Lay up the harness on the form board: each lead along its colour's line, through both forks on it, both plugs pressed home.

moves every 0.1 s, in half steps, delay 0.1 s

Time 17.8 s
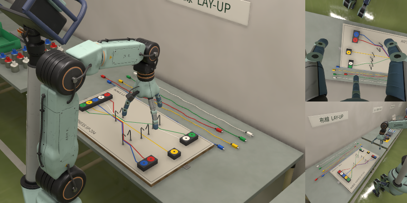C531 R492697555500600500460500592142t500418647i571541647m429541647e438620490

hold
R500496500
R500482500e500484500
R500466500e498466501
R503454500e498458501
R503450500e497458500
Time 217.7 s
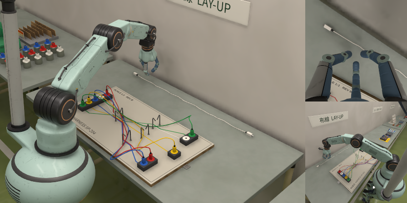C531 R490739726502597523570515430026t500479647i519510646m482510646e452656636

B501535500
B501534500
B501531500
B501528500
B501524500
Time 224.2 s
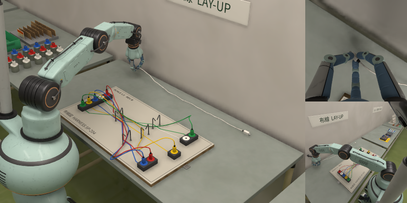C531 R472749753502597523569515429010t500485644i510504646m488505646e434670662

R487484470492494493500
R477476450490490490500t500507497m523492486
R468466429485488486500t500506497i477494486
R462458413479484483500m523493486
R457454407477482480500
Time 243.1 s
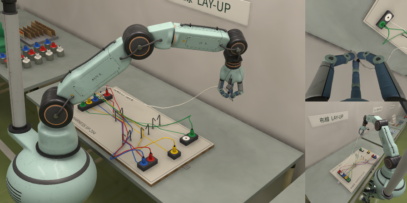C531 R573698595501597523430485570009t500488643i511506646m489505645e486632569

R443462425518482544500
R440474420519480545500t500504498
R435484418519482541500m523495487
R428486419514486532500
R424490420509494521500i476494485
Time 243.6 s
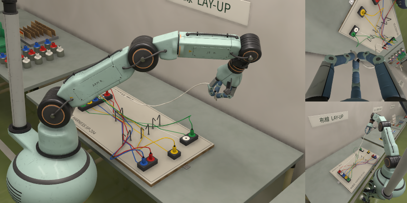C531 R556686575464586536434449555009t500488644i511506646m489505645e492638555

R421492422504502512500m523496487
R416492423502506506500t500503498
R413492425500508503500t500503499
R411494429498510501500
R410494435498510501500
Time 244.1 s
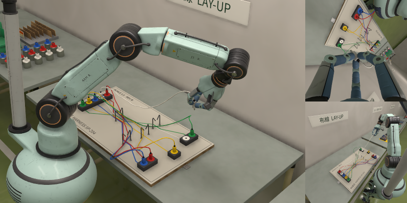C531 R534684554456580541441440554009t500487643i511506646m489505646e478621547

R410494438498510501500t500503499m523497487
R416494443498508501500t500502499i476494485
R429494453498506501500
R446496466498506501500
R466498478
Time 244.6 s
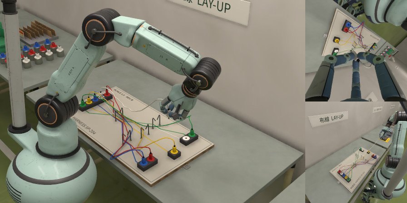C531 R511682538460580545446440559009t500487644i511506646m489506646e460609544

R483500488t500499500i479496487m520498489
R494500495t500498501i482497490m517498492
hold
Ri479495488m519497490
hold
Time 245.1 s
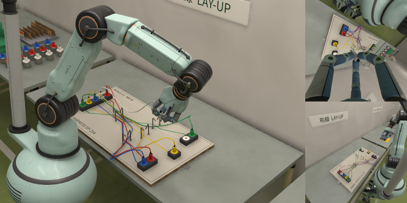C531 R506682535460580545447440560010t500486644i511506646m489506646e457607544

hold
hold
hold
R499500498500502500500
R489500496
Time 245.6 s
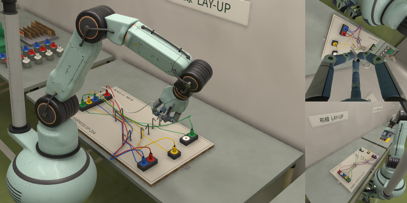C531 R506682535460580545447440560010t500486644i511506646m489506646e457607544

R479500496500504500500
R468502507500506500500
R457506523500506500500
R462508539
R469508551
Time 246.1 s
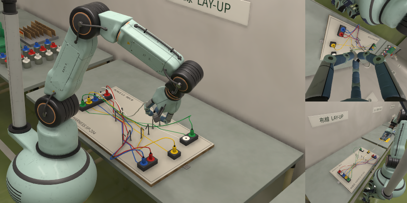C531 R499683536462580547450440562010t500486644i511506646m489506646e451604546

R475510557
R478510557
R491508557t500501500i477494487m521496489
R511508557500502500500t500499501i479495488m519497490
R545506546501504502500
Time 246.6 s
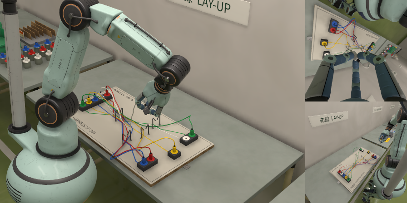C531 R492685552462580546450440563010t500486644i511506646m489506646e444600554

R575504533503504500500i480495488
R587502529502504499500t500500499i478494487m520496489
R584502534t500502499i476494486m522496488
R581502541t500504498i475493484m523495486
R579502548500500500500m524495485
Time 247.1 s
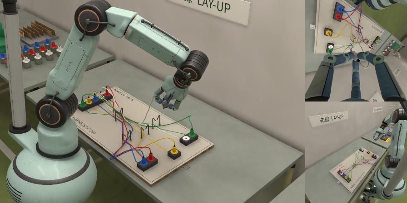C531 R510686563463580547452440564010t500485644i511506646m489505646e456605554

R576502553500496500500i476494485m523495486
R573502560502494499500m523496487
R570502565502494499500
R564502564502494499500
R559502568502494499500
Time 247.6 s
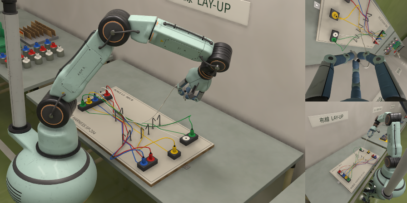C531 R531687578461580545449440562010t500486644i511506646m489505645e472616557

R557502572502494499500
R548502567502496499500t500502499m523497487
R539502558502496499500
R527500539
R516500521
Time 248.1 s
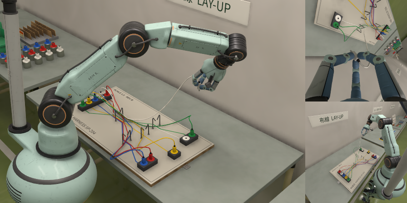C531 R545687597459580543445440558010t500486644i511506646m489505645e485629564

R507500510500500500500t500500501i478496488m520497490
R504500505t500498501i482497490m517498492
R501500502t500499501
Ri479495488m519497490
hold
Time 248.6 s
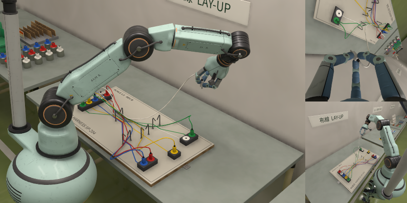C531 R547687600458580543445440558011t500485645i511506646m489505646e487632565

hold
hold
hold
R502492509500496500500
R506488518500492500500
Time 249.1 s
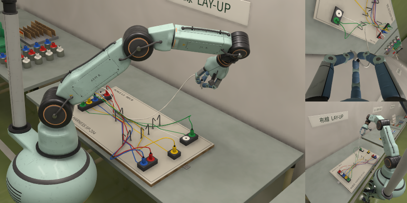C531 R547687600459580543445440558011t500485645i511506646m489505646e487632565

R512504526500490500500
R516524528501488502500
R515544516
R511562502
R509568496
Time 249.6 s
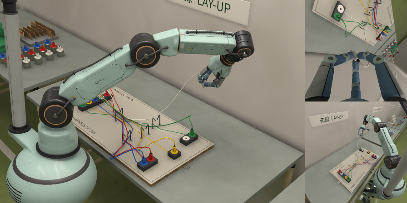C531 R550689605455580540441440553011t500485645i511506646m489505646e493641568

R510570493
R506574491499506498500
R495574486499514498500
R475562477499528498500t500502499i477494486m520496489
R456552468500542500500t500503498i476493484m522495487
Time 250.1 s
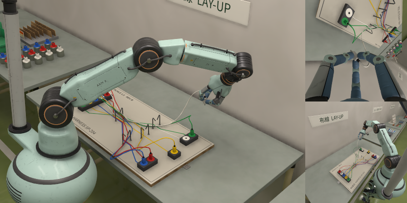C531 R551711603457580542443440556011t500485645i511506646m489505646e494643567

R441552462502554499500t500505498i474492483m524495486
R437554460499556498500i476493485
R439554463497552500500t500504499i477494486m523496487
R450552470498544501500
R466558478498530501500t500503498
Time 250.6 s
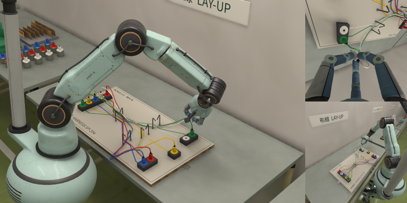C531 R538726594481580557474440575010t500486645i511506646m489505645e481624561

R480562487497516500500t500500499i479496488m520498489
R492546496t500499500i481497490m518498491
R497528500500502500500t500499501m517498492
R500514500i480496489m519497490
R500506500i479495488
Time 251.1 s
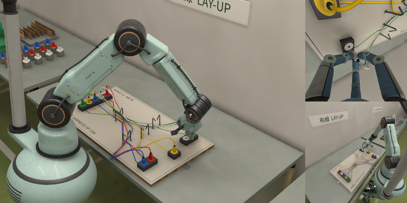C531 R533739591490580559487440579011t500485645i511506646m489505646e481625559

R500502500
R500502500
hold
hold
hold
R499502498503500498500
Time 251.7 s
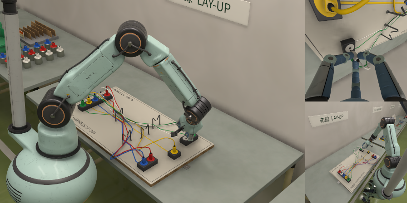C531 R533740591490580559487440579011t500485645i511506646m489505646e482625559

R498504497508502497500
R495508496509504496500
R493510498511502494500
R498512501
R502514503
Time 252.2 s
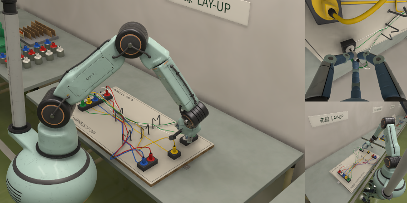C531 R532741591493577564486436576011t500485645i511506646m489505646e483626557

R502512503
R501510502
Ri480496489
hold
hold
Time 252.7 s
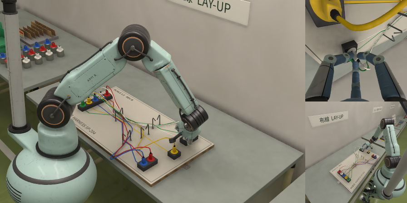C531 R532744591494576565485435574011t500485645i511505645m488505646e484628557

hold
R500506500
R499512498
R499516498
R500516500t500502499i478495488m521496489
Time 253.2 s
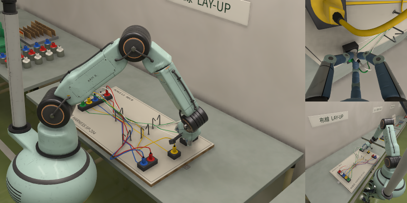C531 R532746591494575565485435574011t500485645i510506645m488506646e485629557

R500512500t500509494i483490489m518491489
R498508501t500508495i481489488m520490488
Rt500508496i482489488
R498508501500500500500t500504498i481490488m521490487
hold
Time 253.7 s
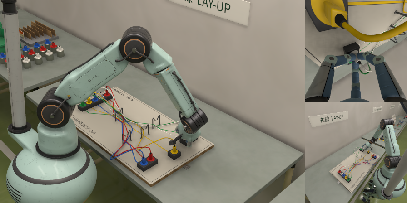C531 R532746591494575566485434574007t500490642i510506645m488505646e486630557

hold
R498504501m522491487
R498500501
R500496500i481491488
R500494500m522492487
Rt500505498i480493488m522493487
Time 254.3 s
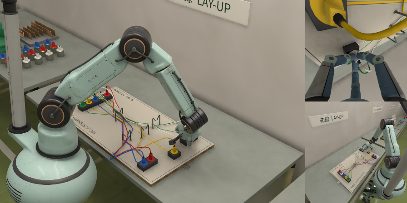C531 R532746591494575566486434574007t500489642i510504645m488504646e485629557

R499496498m522494487
Ri480494488
Rm522495487
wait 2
Rt500503499i489497495m511497495
Rt500500499i499500500m500499500
Rt500498500i502501500m498501500
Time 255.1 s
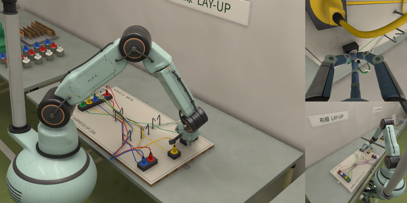C531 R532746591494575565485434574008t500488643i511504646m487503646e485629557

Rt500496500i503502500m497502500
Rt500488502i511508500m490508500
Rt500485502i513509500m489510500
Rt500490502i510508500m492508500
Rt500493503i505504501
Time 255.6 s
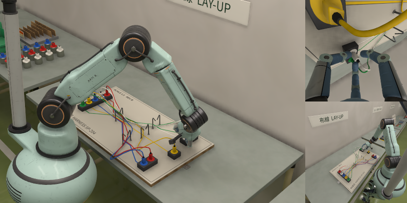C531 R532745591494575566485434574031t500478644i521511646m478511646e485629557

Rt500493503m499502501
Rt500492504m499502501
R500500497t500490503
R503492490t500489503
R504478479t500489503
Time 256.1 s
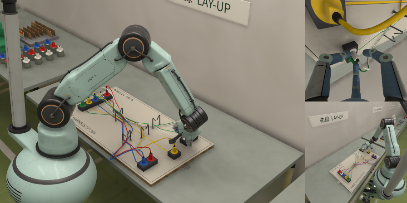C531 R532744591494575566485434574038t500476646i524514647m476514647e485628557

R506458468t500491503
R506442465t500500501
R507434470t500505499
R504442479500500500500t500506498
R502460486
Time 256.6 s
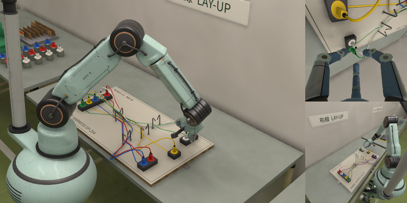C531 R534731583495575565485435574042t500469648i524514647m476514647e479622554

R502480493
hold
hold
R500500500
hold
R497494500497500500500t500488500i510506500m490506500
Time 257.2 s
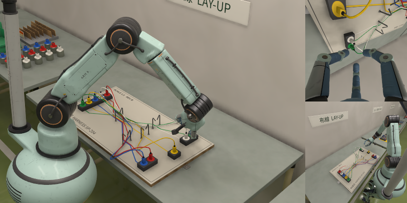C531 R534727581494575565485435574040t500472647i524514647m476514647e477620553

R494486499494500499500t500477500i521512500m479511500
R487470500486500498500t500467500i530517500m471517500
R479450499476500498500t500463500i533520500m467519500
R466430498466498498500t500468499i530518499m470517499
R452418496456498498500t500479499
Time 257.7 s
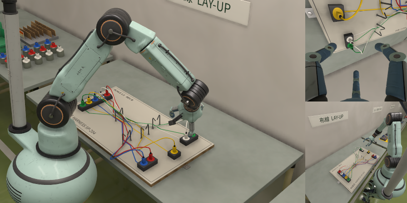C531 R531718581496584554484446583117t500432648i557533648m443533648e469613556

R437414493450498498500t500490499
R426418491448498497500
R426434491453498498500
R436450491460498497500t500501500
R451468492470498500500
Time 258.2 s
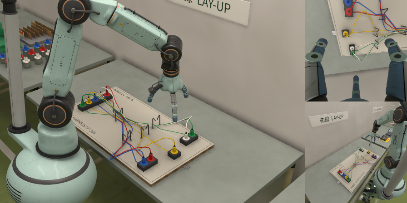C531 R513698577500599513482487598142t500417646i572541646m429541646e438599564

R466482495481500502500
R483492498490500500500
R492496499
hold
R500500500
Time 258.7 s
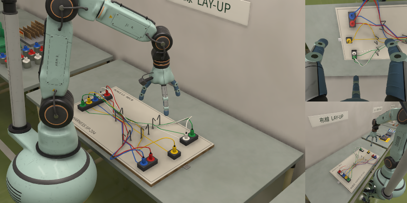C531 R506694575501600500482500598142t500418647i572541646m429541646e428597564

hold
hold
hold
hold
hold
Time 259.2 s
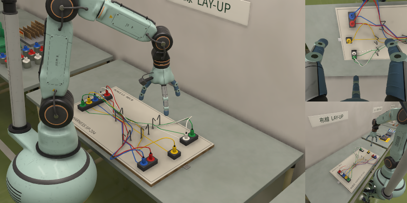C531 R506695575500600500482500598142t500418647i572541646m429541646e428597564

hold
hold
hold
hold
hold
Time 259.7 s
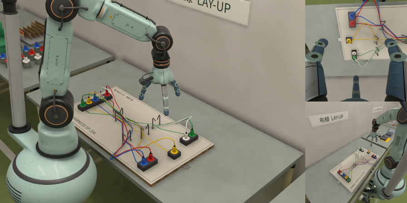C531 R506695575500600500482500598142t500418647i572541646m429541646e428597564

done
